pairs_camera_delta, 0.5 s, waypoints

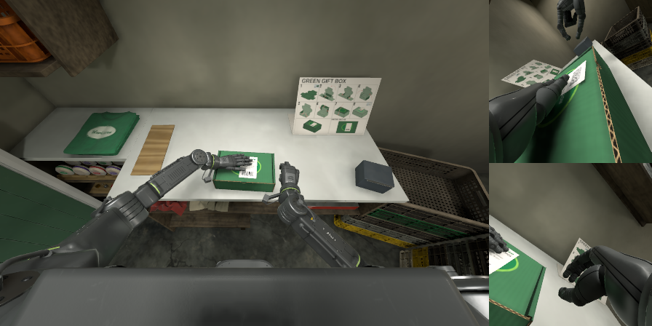R 151 36 657, 4 -3 100, 16 -99 -4, 15, tips 13 25 104, 20 53 105, 6 54 105, -8 34 56, -17 33 50. L -42 39 769, 31 46 83, -90 41 11, 25, tips 47 -87 63, 23 -120 82, 3 -129 86, -15 -122 82, -34 -104 70. Base. Head 0 55. Camera 1522, 0 -57 -82

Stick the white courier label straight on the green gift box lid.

R: position x=+25 y=-8 z=+4 rotation rx=+0.9 ry=-2.2 rz=-10.1 grip=-1 thumb thumb_x=+0 thumb_y=+1 thumb_z=+0 index index_x=+0 index_y=+0 index_z=+0 middle middle_x=+0 middle_y=+0 middle_z=+0 ring ring_x=+0 ring_y=+0 ring_z=+0 little little_x=-1 little_y=+0 little_z=-1 | L: position x=+1 y=+2 z=+2 rotation rx=-0.4 ry=-0.6 rz=+0.8 grip=-2 thumb thumb_x=+0 thumb_y=+0 thumb_z=+0 index index_x=+0 index_y=+0 index_z=+0 middle middle_x=+3 middle_y=+6 middle_z=+5 ring ring_x=+0 ring_y=+1 ring_z=+1 little little_x=+0 little_y=+0 little_z=+0 | base forward=+0 left=+0 turn_left=+0.0
